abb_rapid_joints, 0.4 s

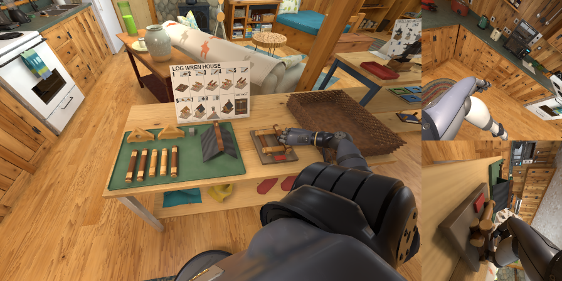R joints -34 37 54 85 109 -65 -138, 345 -648 50, 72 -32 -61, 47 88 10, 11, tips 15 28 124, 15 64 125, 7 45 62, -11 43 56, -22 41 51. L joints -37 100 77 129 63 -104 160, 485 384 507, 89 -7 -45, 6 -96 28, 96, tips 15 12 123, 21 -106 124, 4 -106 125, -13 -107 122, -28 -104 102. Torso joints 709. Base. Head -36 48. Camera 133 -76 621, 53 -37 -76, -58 -81 -1
T_ROB_R: MoveAbsJ [-33.8,36.6,54.0,85.2,109.3,-64.6,-137.9], vmax, fine, tool0;
T_ROB_R: g_MoveTo 11.4;
T_ROB_R: Set_thumb [14.5,28.2,124.0];
T_ROB_R: Set_index [15.1,63.8,125.1];
T_ROB_R: Set_middle [6.8,45.5,62.3];
T_ROB_R: Set_ring [-10.6,42.7,55.7];
T_ROB_R: Set_little [-22.0,41.5,51.1];
T_ROB_L: MoveAbsJ [-37.0,100.4,77.1,129.3,62.7,-104.2,159.5], vmax, fine, tool0;
T_ROB_L: g_MoveTo 96.0;
T_ROB_L: Set_thumb [15.0,12.0,123.1];
T_ROB_L: Set_index [21.1,-105.7,124.2];
T_ROB_L: Set_middle [4.0,-106.2,125.3];
T_ROB_L: Set_ring [-12.5,-106.9,121.5];
T_ROB_L: Set_little [-28.1,-104.4,102.2];
Set_torso [709.4];
Set_base [0.0,0.0,0.0];
Set_head [-35.7,48.1];

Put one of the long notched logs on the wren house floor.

T_ROB_R: MoveAbsJ [-33.7,36.6,53.8,84.9,109.2,-64.6,-138.1], vmax, fine, tool0;
T_ROB_R: g_MoveTo 15.9;
T_ROB_R: Set_thumb [14.0,24.6,124.1];
T_ROB_R: Set_index [15.0,67.6,125.4];
T_ROB_R: Set_middle [6.8,45.5,62.2];
T_ROB_R: Set_ring [-10.8,43.0,55.3];
T_ROB_R: Set_little [-21.4,41.0,51.6];
Set_base [0.2,0.0,0.0];
